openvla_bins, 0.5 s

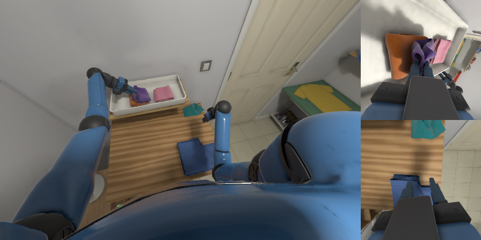R 185 -6 823, -15 25 96, 91 -35 23, 45. L -299 -182 789, 62 22 75, 73 -52 -44, 14. Base. Camera 1749, 0 -55 -84

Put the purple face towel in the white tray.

128 128 128 128 128 128 121 119 134 133 128 134 126 20 128 128 128
